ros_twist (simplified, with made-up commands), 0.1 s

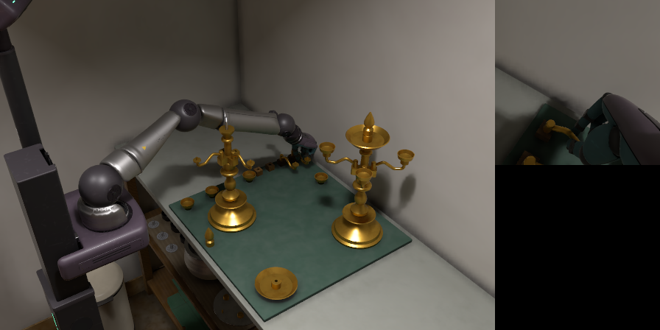R 823 117 55, 0 18 -98, 100 1 0, 0, tips 15 37 124, 16 56 126, 6 44 67, -10 40 59, -21 39 54. Base. Camera -218 -1239 1258, 42 69 -59, 85 -53 -3

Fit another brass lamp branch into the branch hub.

twist: {linear: {x: 0.000, y: 0.000, z: 0.000}, angular: {x: 0.00, y: 0.00, z: 0.00}}
gripper: {position: 0.000}
thumb: {thumb_x: 0.000, thumb_y: 0.000, thumb_z: 0.000}
index: {index_x: 0.000, index_y: 0.000, index_z: 0.000}
middle: {middle_x: 0.000, middle_y: 0.000, middle_z: 0.000}
ring: {ring_x: 0.000, ring_y: 0.000, ring_z: 0.000}
little: {little_x: 0.000, little_y: 0.000, little_z: 0.000}
cmd_vel: {linear: {x: 0.000, y: 0.000}, angular: {z: 0.00}}
